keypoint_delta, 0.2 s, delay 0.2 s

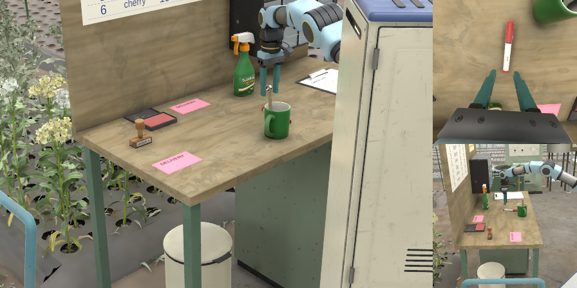R 173 766 1989, 0 100 -1, -83 0 -56, 40. Camera 1695, 0 43 90, 100 0 0

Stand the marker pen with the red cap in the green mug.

R497557499500500499500500499
